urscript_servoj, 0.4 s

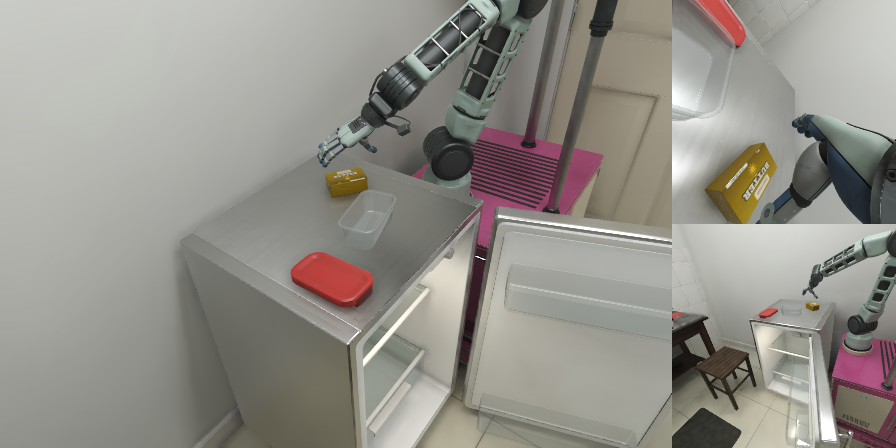R joints 46 -22 37 133 -27 34 31, 637 -151 952, -13 -32 -94, 90 -44 3, 81, tips 12 -29 91, 18 108 92, 3 108 93, -11 108 90, -25 102 74. Camera 1404 487 1504, -59 -54 -60, -63 77 -7
servoj([0.8012, -0.3778, 0.6503, 2.3202, -0.4715, 0.6014, 0.5401])
rq_move(0)
set_thumb([0.012, -0.029, 0.091])
set_index([0.018, 0.108, 0.092])
set_middle([0.003, 0.108, 0.093])
set_ring([-0.011, 0.108, 0.090])
set_little([-0.025, 0.102, 0.074])

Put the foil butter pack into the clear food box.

servoj([0.8611, -0.3666, 0.6469, 2.3725, -0.4413, 0.5789, 0.6504])
set_index([0.017, 0.107, 0.092])
set_middle([0.003, 0.107, 0.094])
set_ring([-0.011, 0.108, 0.091])
set_little([-0.025, 0.103, 0.072])
